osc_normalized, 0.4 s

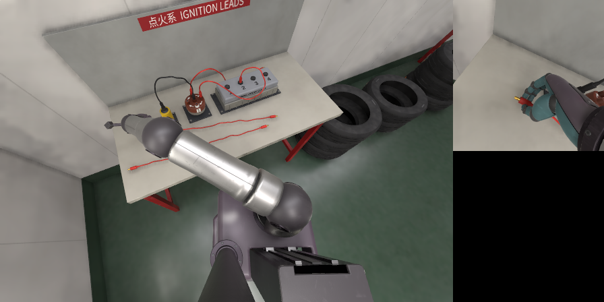R 506 586 61, -2 15 -99, 99 15 0, 11, tips 14 33 124, 23 59 125, 6 60 124, -10 42 56, -22 41 51. Base. Camera 4 157 837, 43 -1 -90, -2 -100 0

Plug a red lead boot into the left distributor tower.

[-0.089, -0.154, 0.178, -0.325, -0.072, 0.184, 1.00, 0.000, 0.000, 0.000, 0.000, 0.000, 0.000, 0.000, 0.000, 0.000, 0.000, 0.000, 0.000, 0.000, 0.000, 0.000, 0.000, 0.000, 0.000]
